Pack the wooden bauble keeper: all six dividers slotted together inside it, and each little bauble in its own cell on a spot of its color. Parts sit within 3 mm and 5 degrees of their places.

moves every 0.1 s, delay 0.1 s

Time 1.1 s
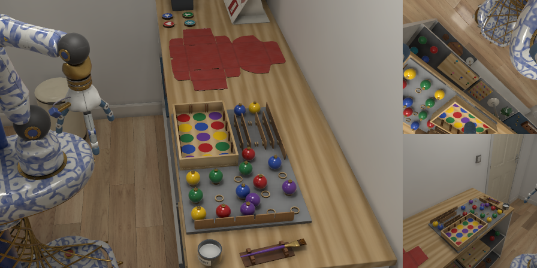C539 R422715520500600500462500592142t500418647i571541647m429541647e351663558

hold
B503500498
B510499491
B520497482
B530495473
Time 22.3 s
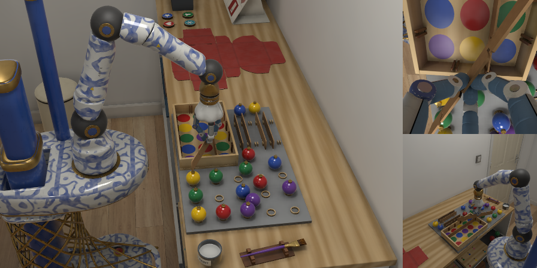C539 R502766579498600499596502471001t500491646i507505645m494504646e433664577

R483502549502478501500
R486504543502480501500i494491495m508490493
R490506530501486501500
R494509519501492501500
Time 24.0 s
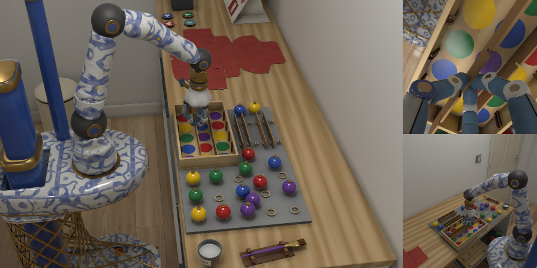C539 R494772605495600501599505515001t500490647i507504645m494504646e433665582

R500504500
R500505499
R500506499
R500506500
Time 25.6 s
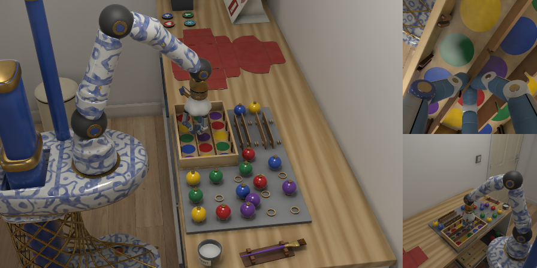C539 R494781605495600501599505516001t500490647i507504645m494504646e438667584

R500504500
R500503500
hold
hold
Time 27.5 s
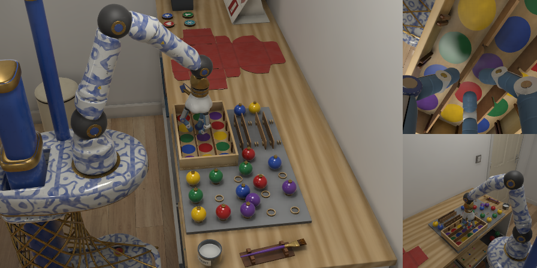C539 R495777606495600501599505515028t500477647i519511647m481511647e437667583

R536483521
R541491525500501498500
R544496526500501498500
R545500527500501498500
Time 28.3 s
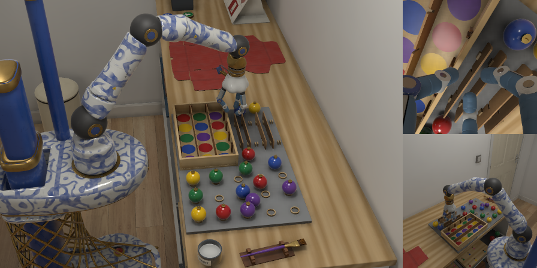C539 R529772625499600500599501513030t500477647i520512646m480511647e457680597

R516515510
R507511504
R502505501
hold
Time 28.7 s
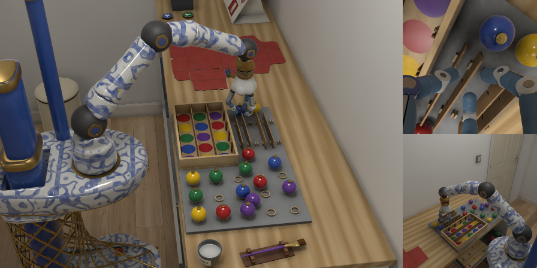C539 R535777629500600500599500513030t500477647i520512646m480511647e464688601

hold
hold
R503504499t500505500i496498500m505497500
R506509498500501500500
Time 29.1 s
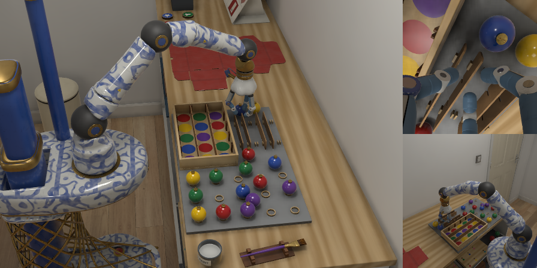C539 R535777629500600500599500513030t500477647i520512647m480511647e464688601

R506512498t500505500i496497500m505497500
R503512499t500505500i496497500m505497500
R500511500t500505500i496497500m505497500
R499509500t500505500i496498500m505497500
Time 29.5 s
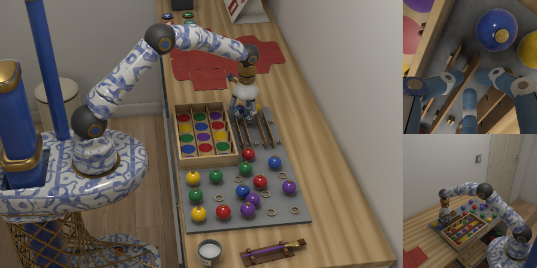C539 R537782628500600500599500512017t500483647i515508647m486508647e466690601

R500505500t500505500i495498500m505497500
Rt500505500i495498500m505497500
R500500499t500505500i495497500m505497499
Rt500500499i495497500m506496499
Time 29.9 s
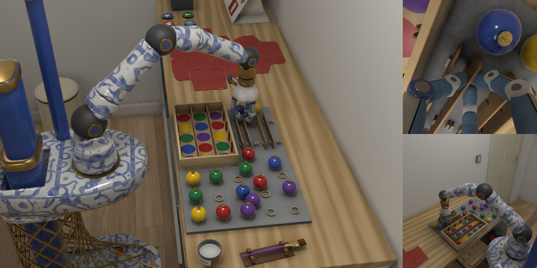C539 R537784628500600500599500512007t500488647i511506647m491506647e467691602

Rt500501499i499499499m503497498
R500500500t500506497i495497496m506495496
Rt500511495i490494493m510493493
Rt500513494i487492491m514491490
R500499500
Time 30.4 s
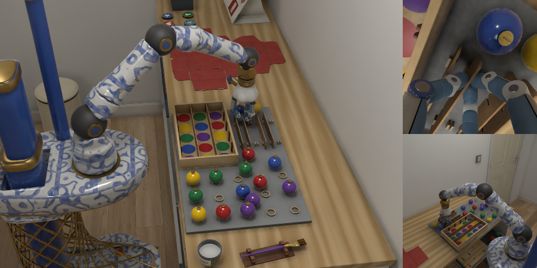C539 R537784628500600500599500512002t500490646i507505646m494504647e467691602

R500494500
R500488500m513491491
R498479500500498500500i489493493
R494473500500495500500
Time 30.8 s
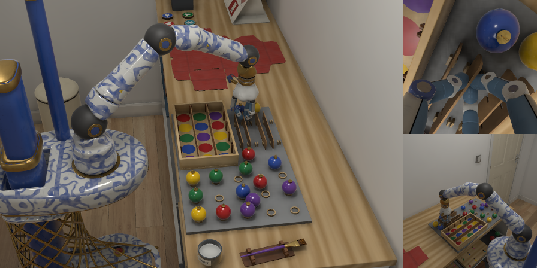C539 R537782628500600500599500512000t500490646i506505645m495504646e466690601

R482469501500486500500
R471470501500476500500
R463478501499470500500
R459487501499467500500
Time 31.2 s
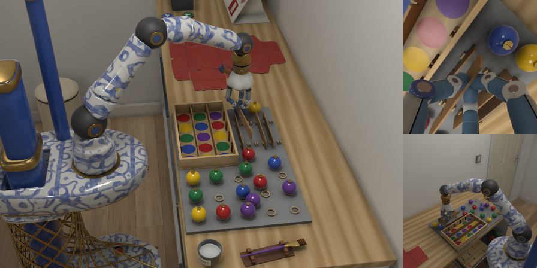C539 R530770629501600500595499532000t500490646i506505645m495504646e459682598

R457494502499465501500
R457497502498465501500
R458499502498465501500
R458500502499465501500
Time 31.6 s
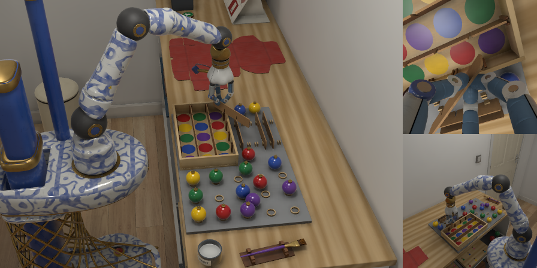C539 R513766629502600499568500573000t500490646i506505645m495504646e447673592

R457501501499465502500
R458501501499466502500
R460502501499468502500
R463503501499470501500
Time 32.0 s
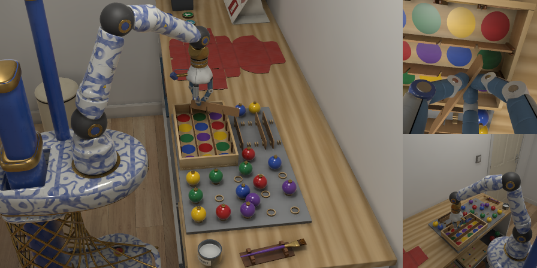C539 R495767630502600498523502597000t500490646i506505645m495504646e437667587

R473506501499478501500
R484508501499486501500
R493508500
R498506500500498501500
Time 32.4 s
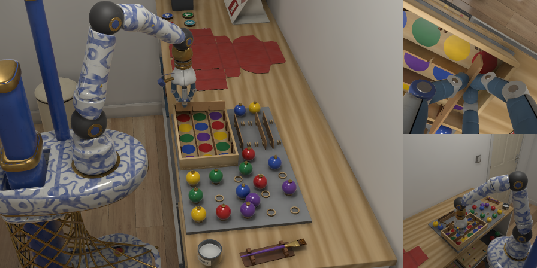C539 R483769630502600496489504599000t500490646i506505645m495504646e431665585

hold
hold
R500500499
hold
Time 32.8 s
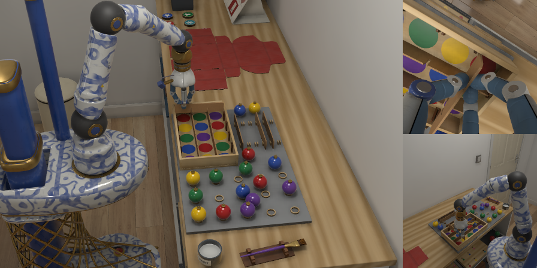C539 R482771631501600496487504599000t500490646i506505645m495504646e432665586

hold
R500500500
hold
R501501501500500498500
R502501502501500496500
R501501501
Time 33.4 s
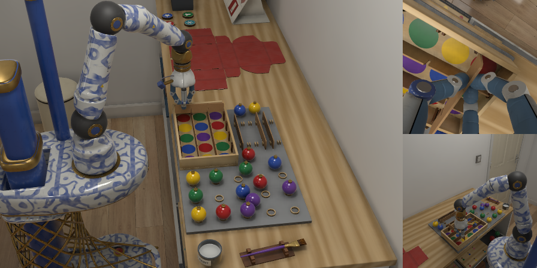C539 R482771630502600496487504599000t500490646i506505645m495504646e432665586

R500501500i488493492m512491491
R500501500
R500502500
R500504500
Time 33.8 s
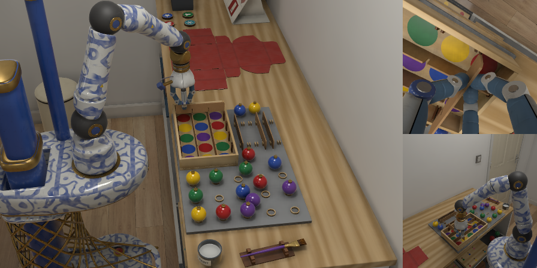C539 R483772631504600497488503599000t500491646i506505645m495504646e431665586

R500505500
R500505500
R500506499
R500506499
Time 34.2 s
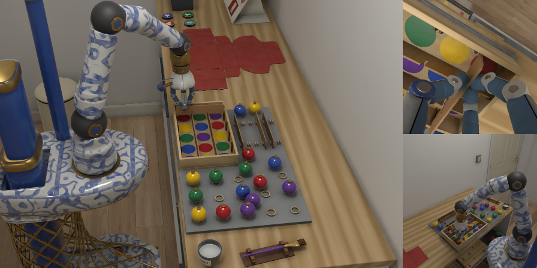C539 R483773631504600497487503599000t500491646i506505645m494504646e432665586

R500499500
hold
hold
hold
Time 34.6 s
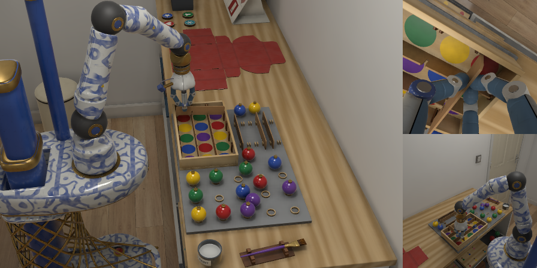C539 R483774631504600497487503599000t500491646i506505645m494504646e432665586

hold
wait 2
R499497500
R499495500
R500494500
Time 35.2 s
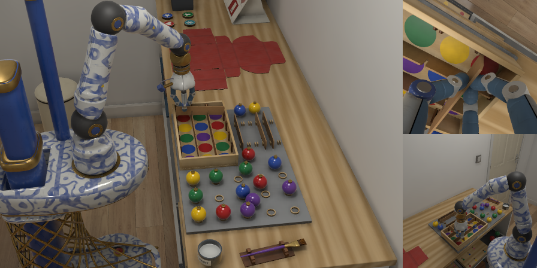C539 R483774631504600497487503599000t500491646i506505645m494504646e432665586

R501494500i489492493m512491492
R500494500
R500495500
hold
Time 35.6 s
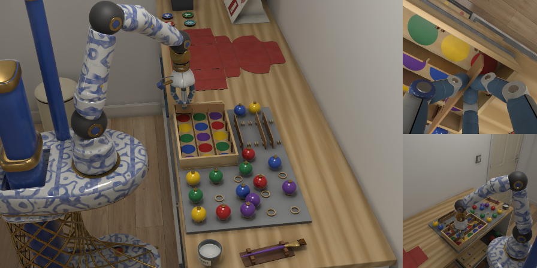C539 R483771631504600497487503599000t500491646i506505645m494504646e431665585

hold
hold
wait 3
R499501499499500498500
R499503499498499495500
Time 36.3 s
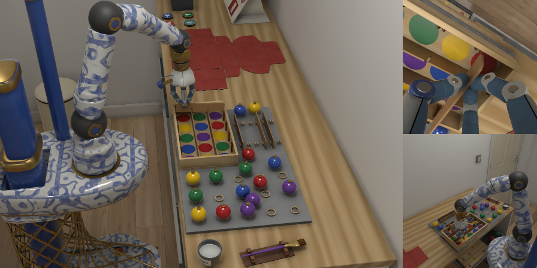C539 R483770631504600497487503599000t500491646i506505645m494504646e431665585

R498503499498498495500
R499502500
R500502500
R500502500
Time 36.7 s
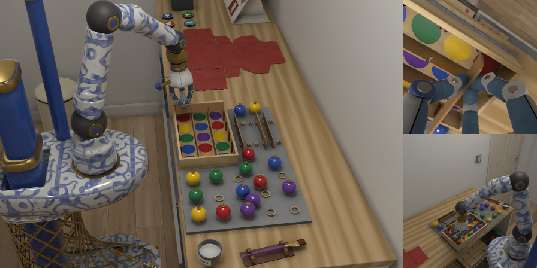C539 R482771631510599495486506599000t500491646i506505645m494504646e429665585

R500503499
R500504499
R500505500
R500505500
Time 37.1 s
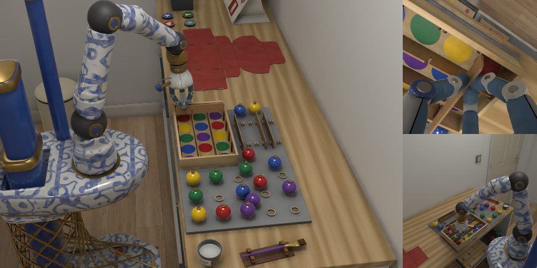C539 R482773630510599495486506599000t500491646i506505645m494504646e430665586

R500506500
R500506500
R500506500
R500505500
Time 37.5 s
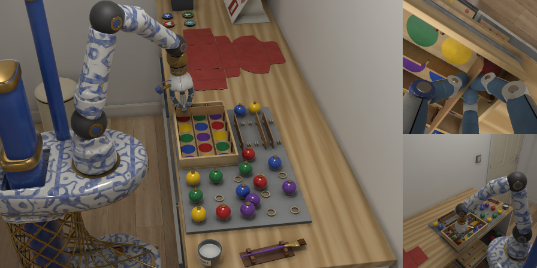C539 R482775631510599495486506599000t500491646i506505645m494504646e431665587

R500505500t500512494m512492493
R500505500
R500506499
R499506499
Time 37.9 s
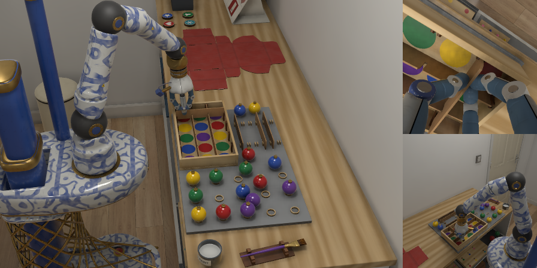C539 R483778631510599495486506599000t500491646i506505645m494505646e432666588

R499505500
R500505500
R500506500
R500506500
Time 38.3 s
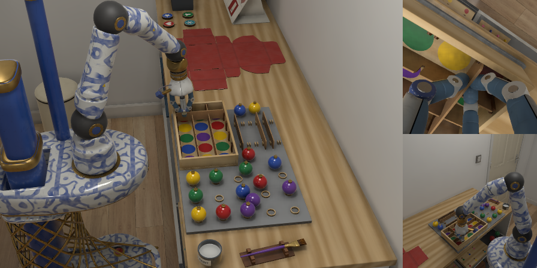C539 R483780631510599495486506599000t500491646i506505645m494505647e434666588

R499505500
R499505500
hold
Rm514491491
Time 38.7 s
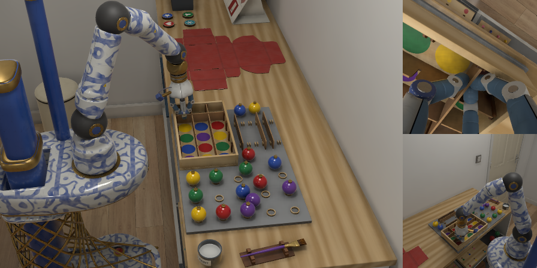C539 R483783631510599495486506599000t500491646i505505645m494505647e435667589

R500500500
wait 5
R499499500t500507496i493495496m508494495
Rt500501499i499499499m502499499
Rt500499500i501500500m499500500
Rt500499500i502501500m499501500
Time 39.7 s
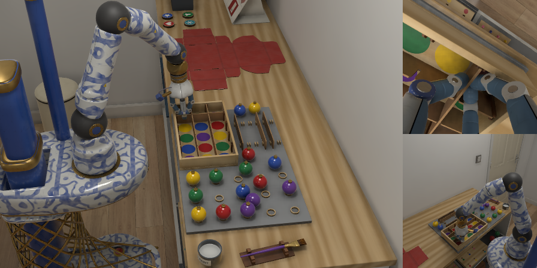C539 R482783631510599495486506599001t500490647i506505646m494505647e435667589

Rt500499500m499501500
Rt500498500i503502500m498501500
Rt500496499i506503500m497502499
hold
Rt500499500i508503502
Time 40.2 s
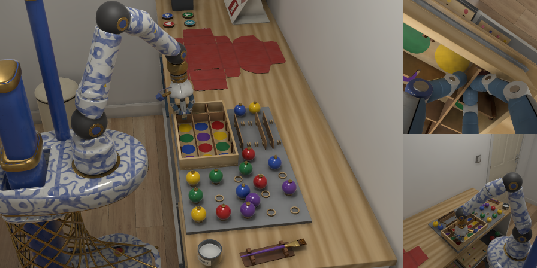C539 R483783631510599495486506599006t500487647i506506644m491507647e435667589

R499499500t500499500i511504503m496502500
R499492500t500493500i518507503m492504500
R501485500500501500500t500492500i522509503m491504500
R509477499501509501500i521508502
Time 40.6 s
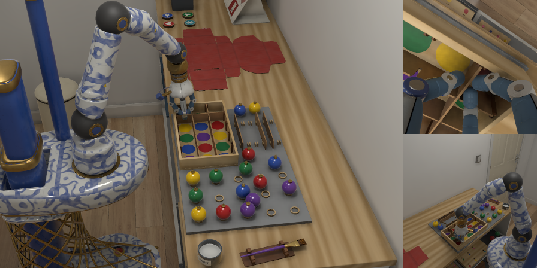C539 R483781631510599495486506599015t500483646i510508644m487509646e434667589

R520473499501518502500i504502501
R528479498502525503500i496498500
R533487498502529504500i493497500
R536494498501532504500i495498500
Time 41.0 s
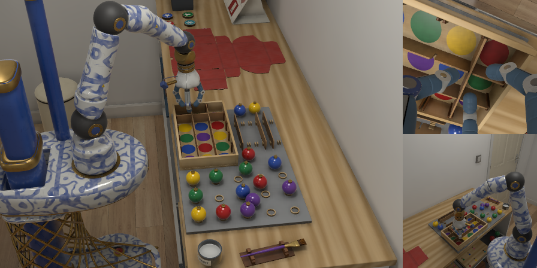C539 R489771630506600496509504600034t500477646i525514647m480512646e434666587

R537498498501532504500
R536500498500532504500
R536500498499533504500
R535500498499532503500
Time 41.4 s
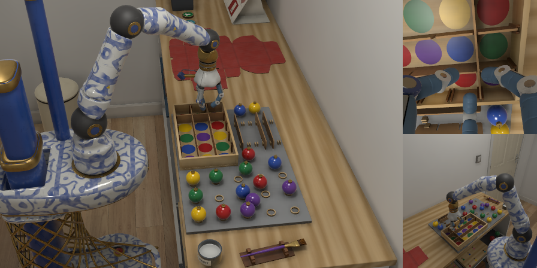C539 R505770629497600496553505584031t500477646i521512647m480512646e446672591

R536501498499532503500
R535502497498532504500
R535505498497532504500
R533510498497529504500
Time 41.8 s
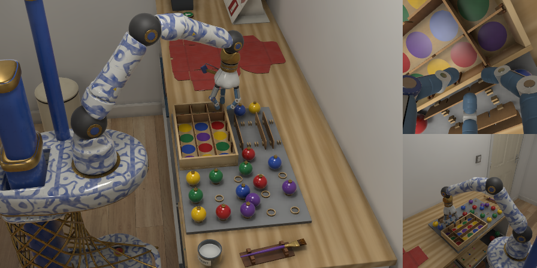C539 R520770628489599497586511550031t500477646i521512647m480512646e458681596

R530514498497526503500
R520515499497517502500
R509514499498509501500
R503508500
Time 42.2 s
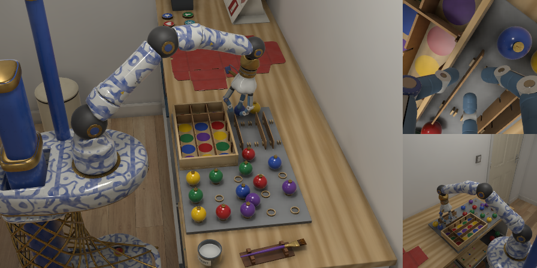C539 R531775627483598497597517515031t500477646i521512647m480512646e469693600

R501503500
R500500500501500499500
hold
hold
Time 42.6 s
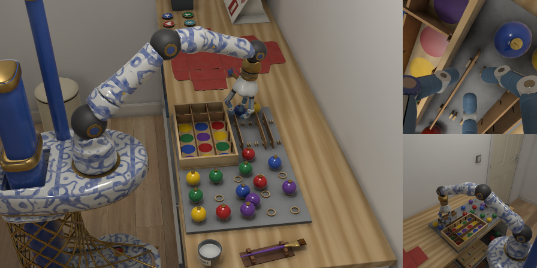C539 R532777628483599498598517512031t500477646i521512647m480512646e470694600

R499505498t500502500i498498500m502499500
R498510497t500505500i496497500m504498500
R498512497
R498512498t500505500i495498500m504498500
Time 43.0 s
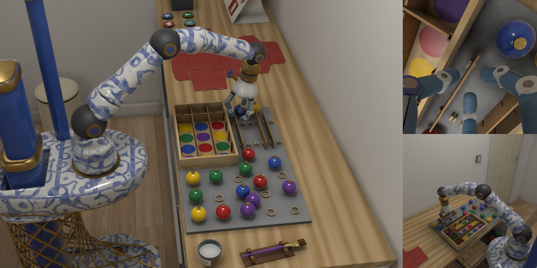C539 R532779627483599498598517512027t500479646i519511647m481511646e470694600

R498511499t500505500i495498500m504498500
R498509499t500505500i495498500m504497500
R499505500t500505500i495497500m504497500
Rt500505500i495497500m504497500
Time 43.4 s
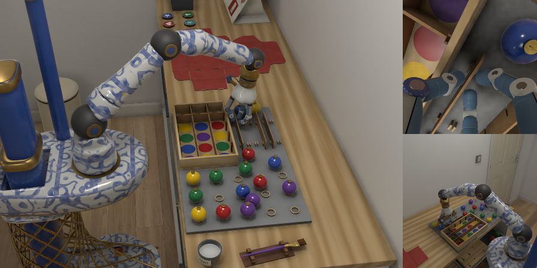C539 R531784626483599498598517512016t500485646i514508647m486509647e471694600

Rt500505500i495497500m504498500
Rt500505500i495497500m504498500
Rt500499500i495496500m505497500
Ri494496499
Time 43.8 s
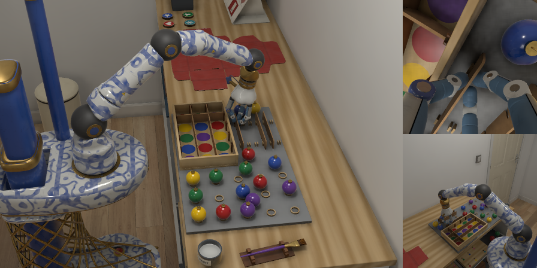C539 R531784626483599498598517512007t500490647i509506648m489507647e471694600

Rt500499499m505496499
Rt500505498i496497497m503498498
R499499500t500509496i491494494m508495495
R499494500t500513494i487492490m513493491
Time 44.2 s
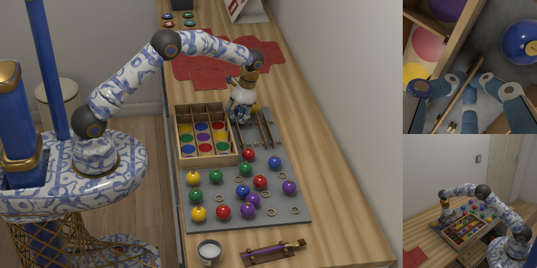C539 R531784626483599498598517512003t500487647i506504648m492504647e471694600

R500488500t500513494i485491490m514492491
R499479499500498500500i486491490
R495472498500495500500
R484468497501486499500
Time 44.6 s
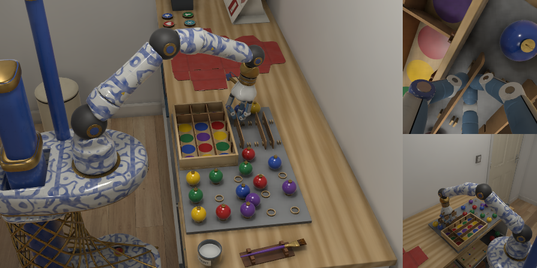C539 R531780626483599498598517513000t500490647i505504647m494504646e470693600

R474469495501476498500
R468477493501470498500
R465487492501467498500
R463494492501465498500
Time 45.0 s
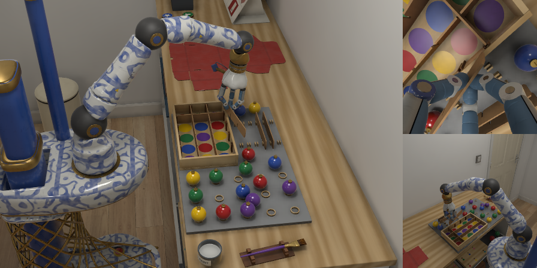C539 R521768624487599495590514542000t500490647i505504647m494504646e459681595

R463497492500465499500
R464499492499466499500
R464499492499465500500
R464499492498466500500
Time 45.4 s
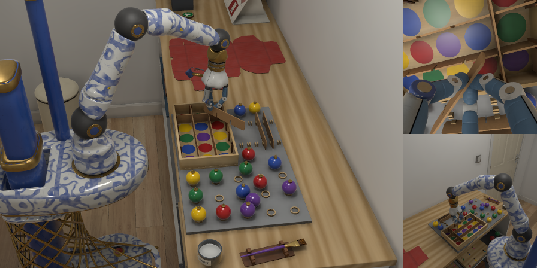C539 R506766621494599490557511581000t500490647i505504647m494504646e446671590

R464500492498466500500
R466502493498467501500
R469504493497470502500
R477506495497478501500
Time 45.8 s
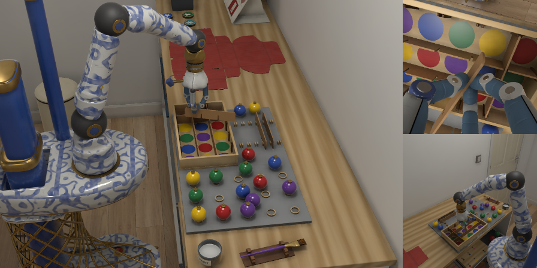C539 R491767617501599486511514599000t500490647i505504647m494504646e434665584

R486508497498487501500
R494508498499494501500
R499506500
R500504500
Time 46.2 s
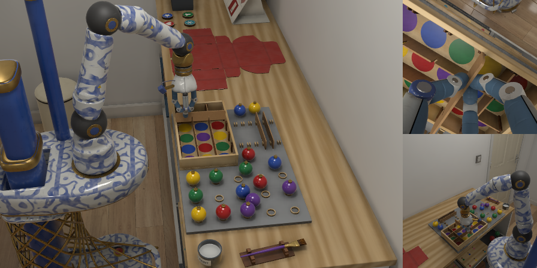C539 R484770616503599484487517598000t500490647i505504647m494504646e430664583

hold
hold
hold
R501500500502500500500
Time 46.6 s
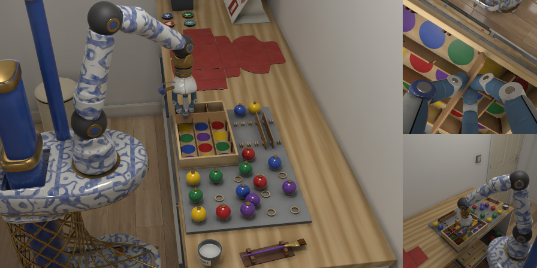C539 R484771616503599484487517598000t500490647i505504647m494504646e430664583

R503501500505501499500
R504501499507501499500
R502501500
R501501500
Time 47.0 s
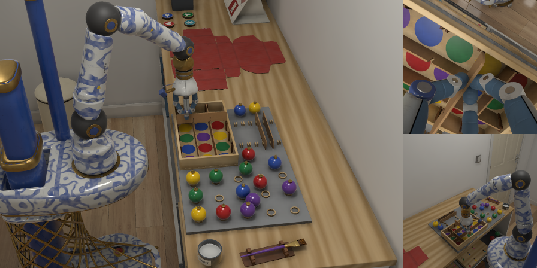C539 R485771616503599490488510599000t500490647i505504647m494504646e429664582

R500502500
R500502500
R500504500
R500505500
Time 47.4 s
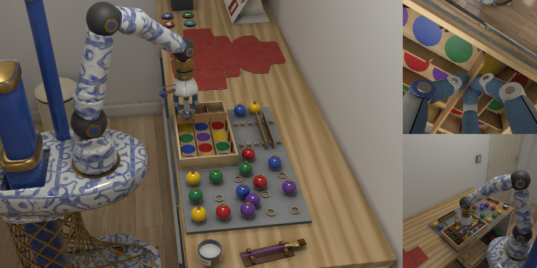C539 R485772616504599491488510599000t500490647i505504647m494504646e430664582

R500506500
R500506499
R500506500
R499506500
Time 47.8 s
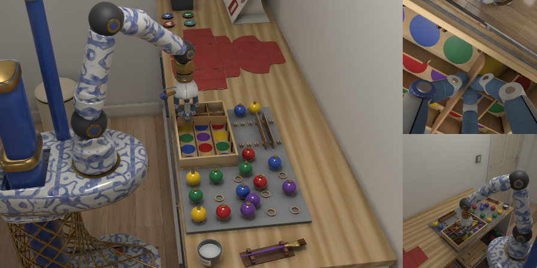C539 R486775616504599491488510599000t500490647i505504646m493504646e431665583

R499498499
hold
hold
hold
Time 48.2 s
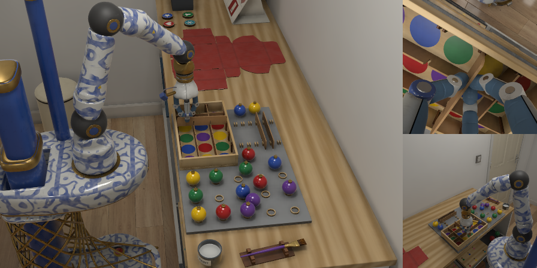C539 R485775616504599491488510599000t500490647i505504646m493504646e431665583

hold
hold
R500499500
R499497500
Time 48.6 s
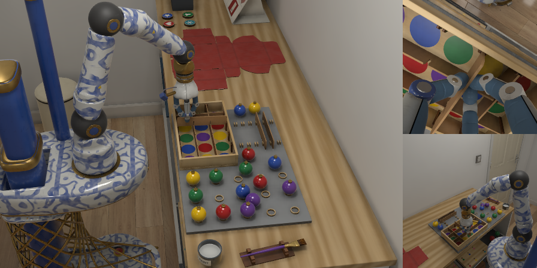C539 R485775616504599491488510599000t500490647i505504646m493504646e431665583

R499495500
R500494500
R500494500
R500494500
